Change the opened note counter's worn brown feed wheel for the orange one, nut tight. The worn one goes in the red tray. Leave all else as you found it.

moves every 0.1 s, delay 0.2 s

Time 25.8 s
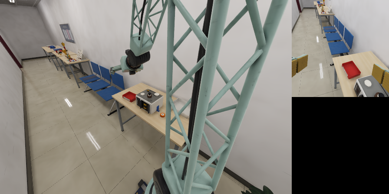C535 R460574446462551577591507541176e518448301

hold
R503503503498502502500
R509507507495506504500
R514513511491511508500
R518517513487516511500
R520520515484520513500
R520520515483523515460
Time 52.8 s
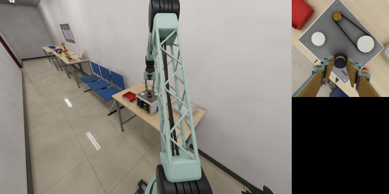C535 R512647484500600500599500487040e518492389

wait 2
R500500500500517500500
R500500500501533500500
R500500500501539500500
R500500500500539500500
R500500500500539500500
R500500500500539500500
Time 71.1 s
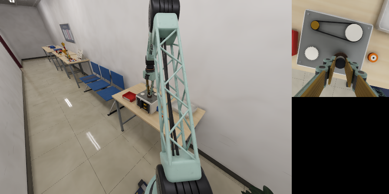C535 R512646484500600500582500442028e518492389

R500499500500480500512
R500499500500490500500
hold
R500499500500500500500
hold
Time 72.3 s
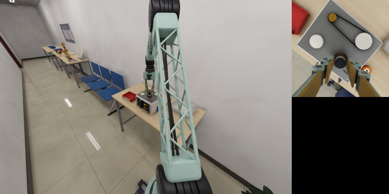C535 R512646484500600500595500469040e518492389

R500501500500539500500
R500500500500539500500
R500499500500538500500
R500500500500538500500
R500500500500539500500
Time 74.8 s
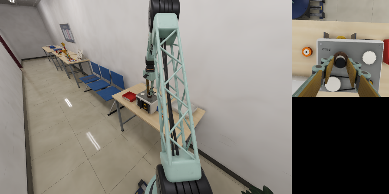C535 R512646484500600500442500582040e518492389

R500500500501539500500
R500500500501538500500
R500500500500539500500
R500500500500539500500
R500500500500538500500
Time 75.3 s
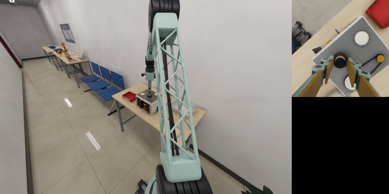C535 R512646484500600500514500599040e518492389

R500500500500539500500
R500501500500539501500
R500500500500533500500
R500499500500525500481
R499500500500515500500
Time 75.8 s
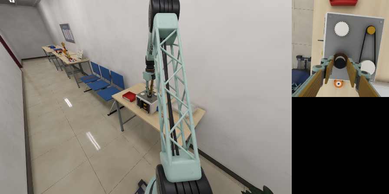C535 R512647484500600500577500564040e519492389

R500501500500506500500
R500500500
hold
hold
hold
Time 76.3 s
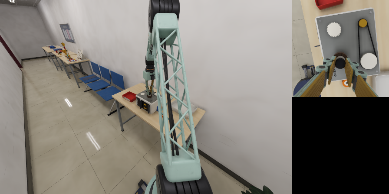C535 R512647484500600500588500547028e518492389

hold
R500500500500484500490
R500500500500467500500
R500500500500461500500
R501500500500461500500
R501500500500461500500
R501500500500461500500
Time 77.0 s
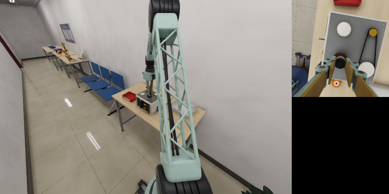C535 R512647484500600500556500583027e518492389

R500500500500461500500
R500500500500461500500
R501500500500461500500
R501500501500462500500
R501500501500462500500
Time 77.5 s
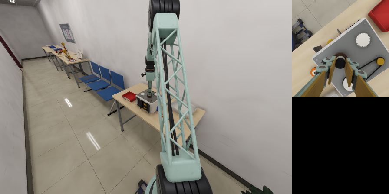C535 R512647484500600500492500600027e519492389

R500500501500461500500
R500500501500461500500
R501500501500461500500
R501500501500462500500
R500500501500461499500
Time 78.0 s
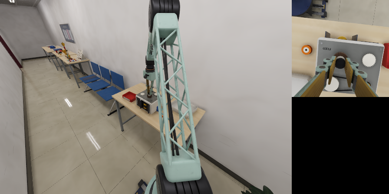C535 R512647484500600500421500561027e519492389

R500500501501461500500
R500500501501461500500
R500500501500462499500
R500500501500462500500
R500500501501461500500
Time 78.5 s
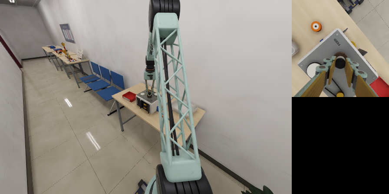C535 R512647484500600500400500498027e518492389

R500499501501461500500
R500499501500461500500
R500499501500461499500
R500499501500462500500
R500499501500461500500
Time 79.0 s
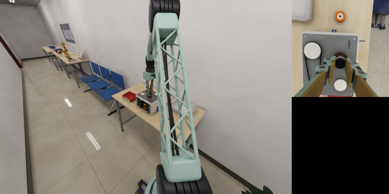C535 R512646484500600500429500430027e519492389

R500499501501461500500
R500499501501461500500
R500499501500462500500
R500499501500462500500
R500499500501461500500
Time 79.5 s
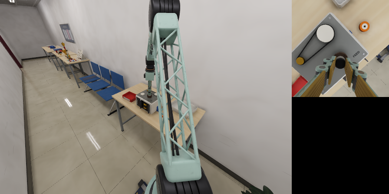C535 R512646484500600500496500400027e519492389

R500499500501461500500
R500499500500461500500
R500499500500461500500
R500499500501461500500
R500499500500462500500
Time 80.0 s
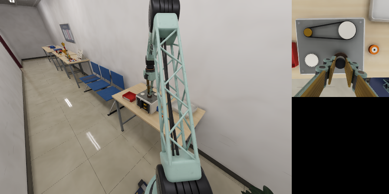C535 R512646484500600500565500424027e519492389

R500499500500467500500
R500500500500474500500
R500499500500484500500
R500497500
R500497500500499500500
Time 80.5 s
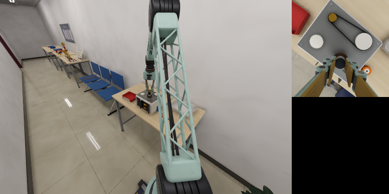C535 R512646484500600500599500483027e519492389

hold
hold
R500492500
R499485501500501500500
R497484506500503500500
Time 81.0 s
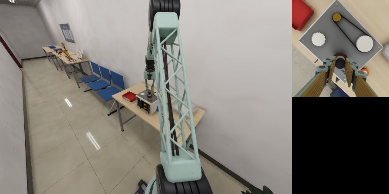C535 R512645484500600500599500486027e519491388

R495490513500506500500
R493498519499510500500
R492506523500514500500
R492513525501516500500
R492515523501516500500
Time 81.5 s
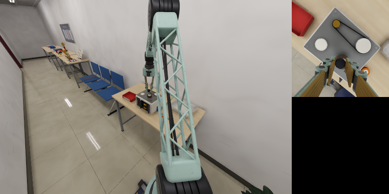C535 R510639489500600500597500477029e518493390

R492517523501516500500
R492520521501516500500
R494522517502514500500
R496522512502510500500
R498517506502505501500
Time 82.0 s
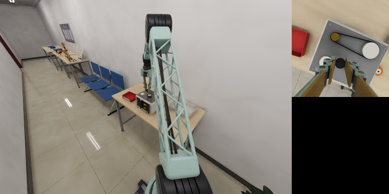C535 R506648502501600498585499448028e515506401

R499512502
R500506499
R500504500501500500516
hold
hold
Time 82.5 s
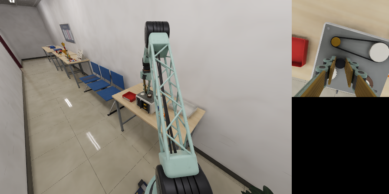C535 R505656505500600500580500440028e514510404

R500502500
hold
hold
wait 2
R500494500
R500488499501500499500
